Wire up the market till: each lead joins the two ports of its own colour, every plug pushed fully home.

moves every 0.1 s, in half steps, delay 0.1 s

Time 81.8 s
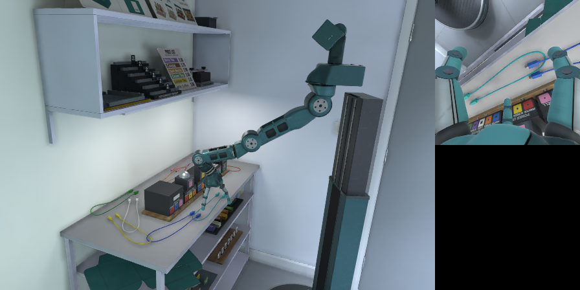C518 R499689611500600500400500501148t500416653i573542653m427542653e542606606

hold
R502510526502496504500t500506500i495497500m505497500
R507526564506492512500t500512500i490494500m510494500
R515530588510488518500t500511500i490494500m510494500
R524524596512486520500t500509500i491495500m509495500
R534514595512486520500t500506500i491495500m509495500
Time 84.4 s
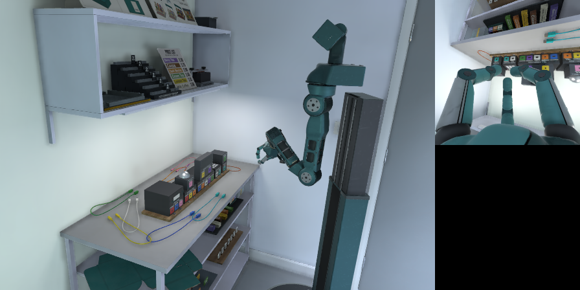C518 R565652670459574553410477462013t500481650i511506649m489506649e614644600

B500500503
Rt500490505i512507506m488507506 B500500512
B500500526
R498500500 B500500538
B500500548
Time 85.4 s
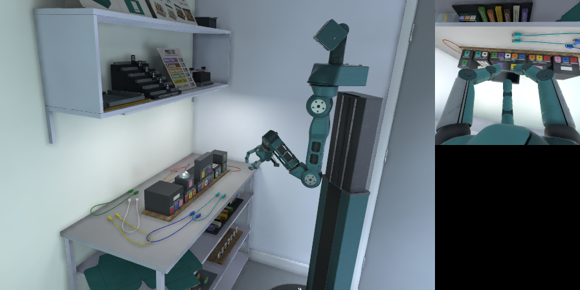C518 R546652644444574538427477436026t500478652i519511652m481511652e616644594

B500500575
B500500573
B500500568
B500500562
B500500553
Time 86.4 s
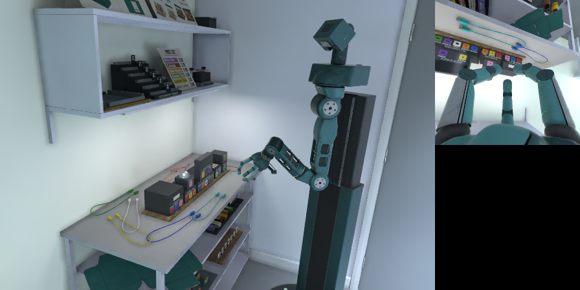C518 R536652609434574514456477413026t500478652i519511652m481511652e619644588

B516500499
B527500499
B537500499
B546500499
B553500500
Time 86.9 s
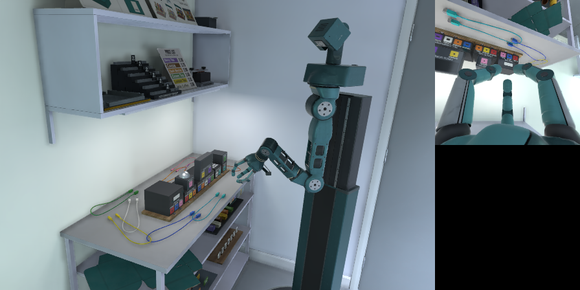C518 R526652602434574514456477413026t500478652i519511652m481511652e611644581

B559500500
B563500499
B565500499
B566500499
B564500500
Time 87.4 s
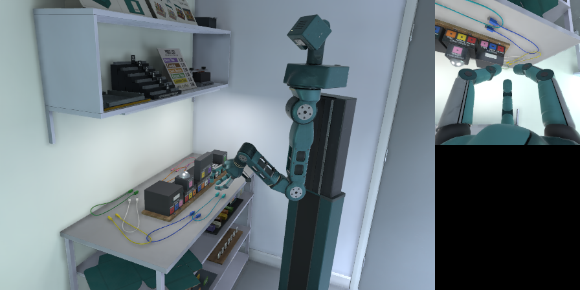C518 R497652578434574515455477414026t500478652i519511652m481511652e580644556

B560500500
B554500499
B548500499
B539500499
B529500500
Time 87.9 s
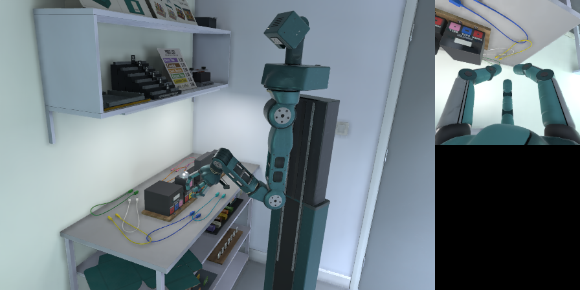C518 R476652561434574515455477414026t500478652i519511652m481511652e561644540

B519500500
hold
B501500507
B499500521
B500500537
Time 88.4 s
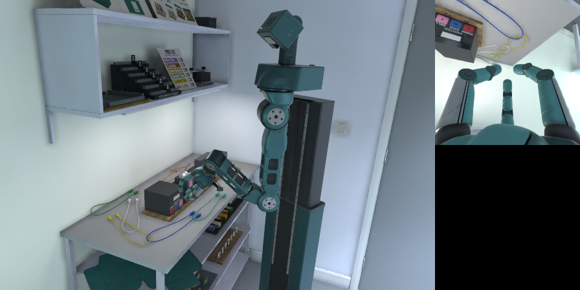C518 R470652556434574514456477413026t500478652i519511652m481511652e554644535

B500500550
B500500559
R498500496 B500500566
B500500570
B500500570
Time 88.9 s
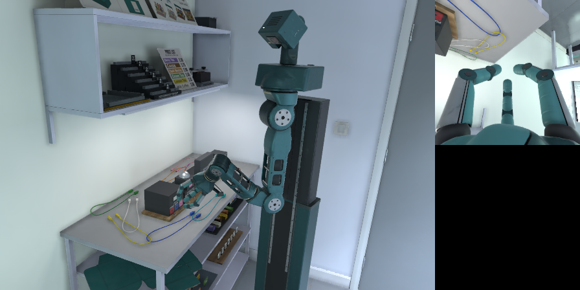C518 R471652532433574498478477405026t500478652i519511652m481511652e557644532

B500500566
B500500559
B500500548
B500500535
B500500520
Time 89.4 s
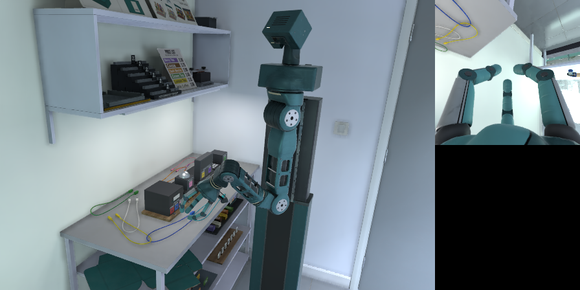C518 R476652513434574485497477403026t500478652i519511652m481511652e560644530

R500500502
hold
R500500502
hold
R500500500
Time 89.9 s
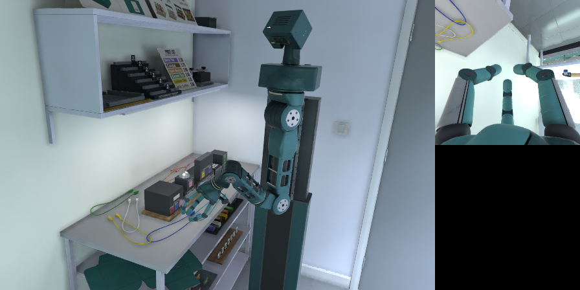C518 R477652512435574483499477403026t500478652i519511652m481511652e561644530

hold
hold
R499514544498512492500
R501528588496526484500
R502534604496530482500
R500534604496530482500
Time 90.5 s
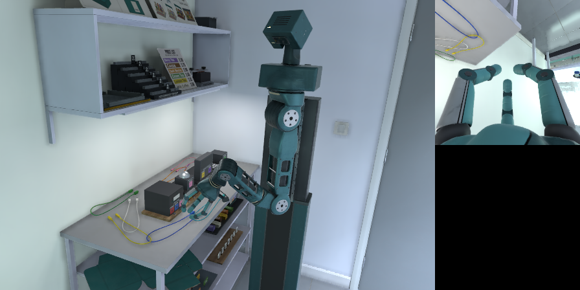C518 R477656524439578489486476404026t500478652i519511652m481511653e562644530

R500534604496530482500
R500532604496530482500
R500532604496530482500
R500534604496530482500
R502534604496530482500
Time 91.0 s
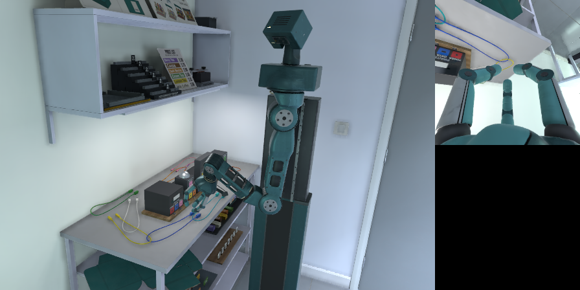C518 R478666554452588501456476413026t500478652i519511652m481511653e555644529

R502532604496530484500
R500530604496530482500
R500530604496530482500
R502530604496530480500
R502528604494530480500
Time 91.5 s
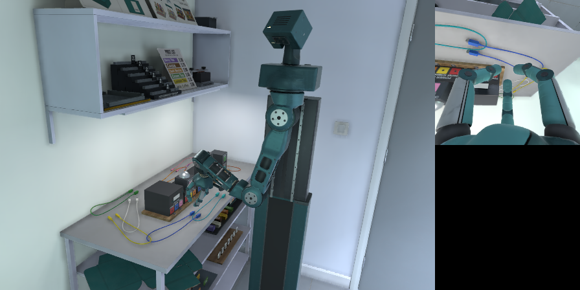C518 R479675583469595507430482431026t500478652i519511652m481511653e541642538

R502524602494532480500
R504520598494532480500
R507516592492532480500
R507510580492528482500
R505504546496518488500
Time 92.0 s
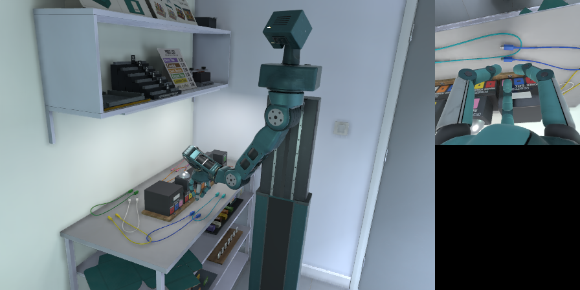C518 R481681610489599506411493456026t500478652i519511652m481511653e524632556

R502502512
hold
hold
hold
hold
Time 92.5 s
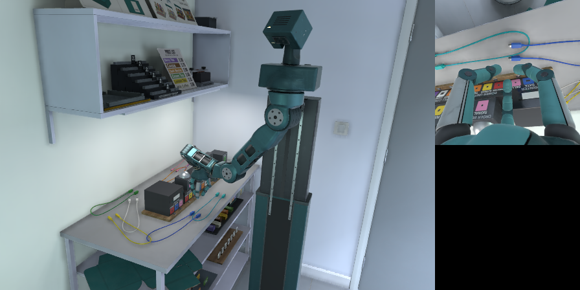C518 R481681613493600505408496460026t500478652i519511652m481511653e520627562

R496534492
R492568482500498500500
R492580476500496500500
R492572478
R496544486
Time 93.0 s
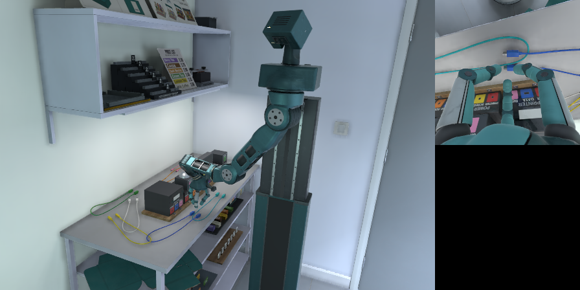C518 R480695609493600505409496459026t500478652i519511652m481511653e520628560

hold
hold
hold
hold
R512510486500494500500
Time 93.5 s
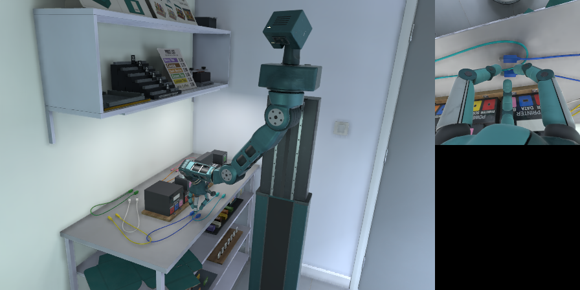C518 R479699608493600505409496459026t500478652i519511652m481511653e519628559

R522520474500488500500
R520526478
R510528488
R504524496
R500516500
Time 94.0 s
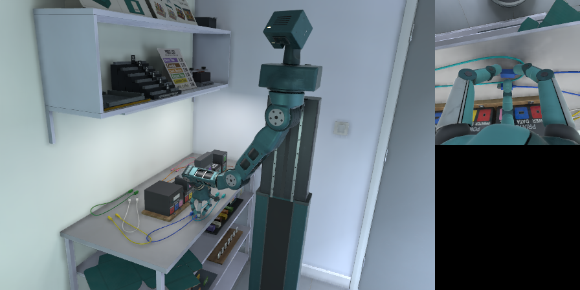C518 R483705604493600505411496454026t500478652i519511652m481511653e524632555

hold
hold
Rt500502500i498499500m503499500
Rt500504500i496498500m504497500
Rt500504500
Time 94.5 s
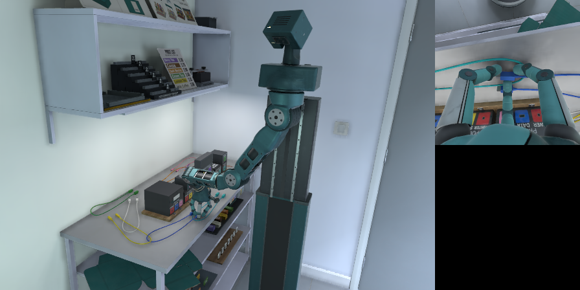C518 R483706604493600505411496454024t500479652i518510652m482510653e523632556

Rt500504500i496498500m505497500
Rt500504500i496498500m505497500
Rt500499500i496498500m500500499
Rt500503499i496498498m505497497
Rt500506497i493496496m509495495
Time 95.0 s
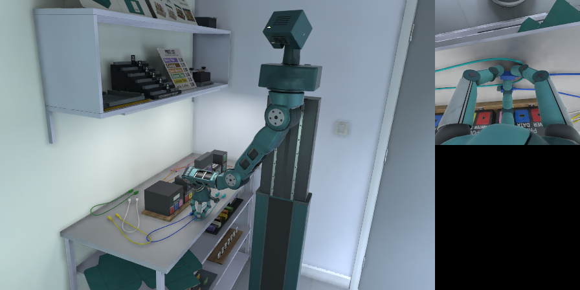C518 R483706604493600505411496454017t500482653i513508653m485509653e523632556

Rt500509496i491495494m512493493
hold
R498500500m512493494
hold
hold
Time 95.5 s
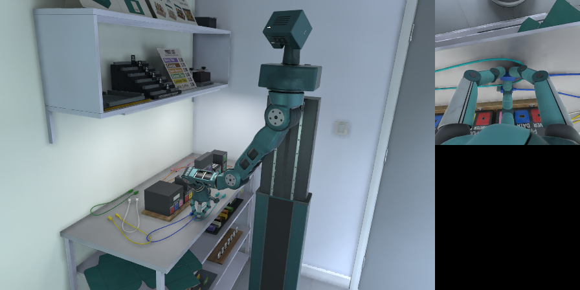C518 R483706604493600505411496454011t500487651i511506650m486508652e523631556

R500500502
hold
hold
R500498500
R500494500
R500488500
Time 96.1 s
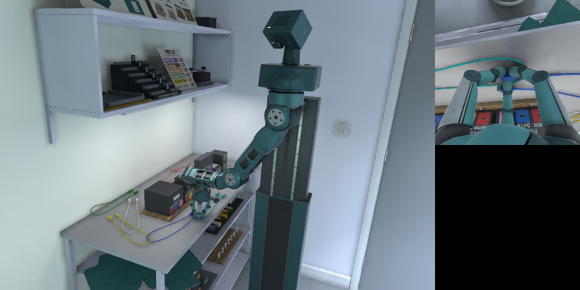C518 R483706604493600505411496454011t500487651i511506650m486508652e523631556

R500478498
R500468498
R500454500
R502444500
R502462500
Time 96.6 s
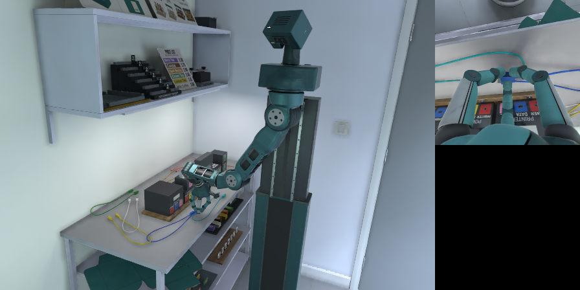C518 R483698604493600505411496454011t500487651i511506650m486508652e524632555

R500488500
hold
hold
hold
R494500494500484500500
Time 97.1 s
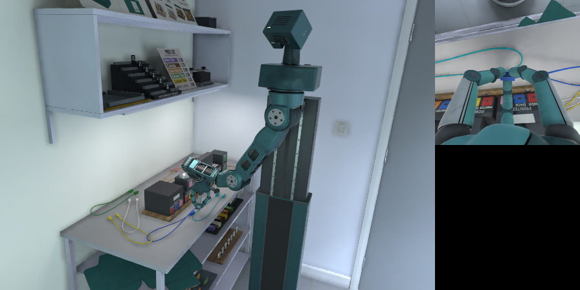C518 R483694604493600505411496454011t500487651i511506650m486508652e525633555

R490500486500468500500
R488502482502462502500
R486502482502462502500
R486500484502464502500
R488502484500464502500
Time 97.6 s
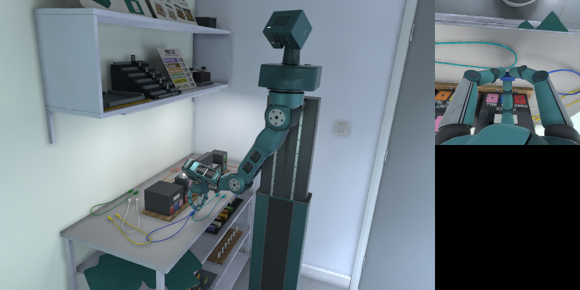C518 R480694601491600503429496430011t500487651i511506650m486508652e528636550

R486502484500464500500
R486502484502464500500
R486500484502464502500
R488500484500462502500
R488500484502462502500
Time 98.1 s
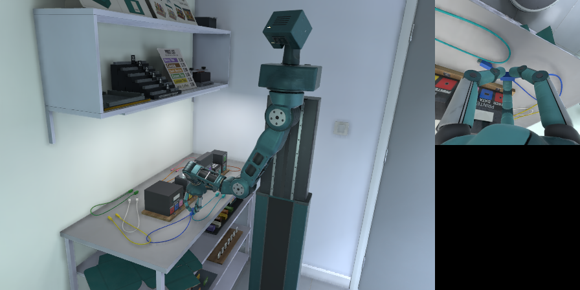C518 R476694597490599501454496411011t500487651i511506650m486508652e531637546

R488502484502464502500
R488502484500464502500
R486500484502464502500
R486500482502464502500
R488500484502464502500
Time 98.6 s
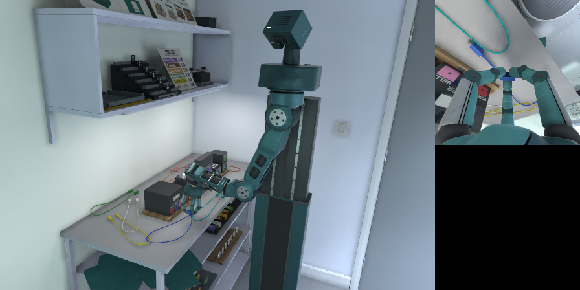C518 R472694591489599498491497400011t500487651i511506650m486508652e535640542

R488502484502464502500
R488502482500464500500
R486500484500464500500
R486500484502464502500
R488502484502464502500
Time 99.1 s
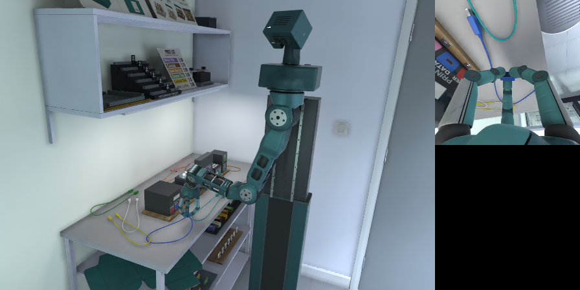C518 R469695587489599495523498403011t500487651i511506650m486508652e537640541

R488502482502464502500
R486502484502464502500
R486502484502464502500
R486504484502464502500
R486508484502462502500
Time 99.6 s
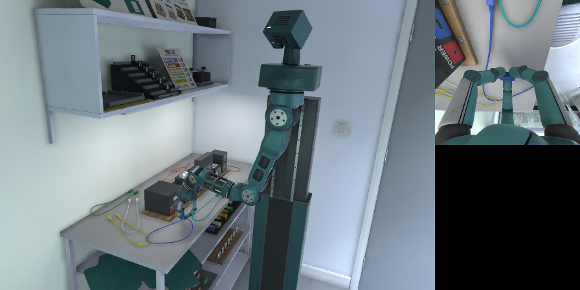C518 R465695583490599494555500416011t500487651i511506650m486508652e539641540

R484514486502462500500
R484522488502466500500
R488534492500480502500
R498544498
R502536500
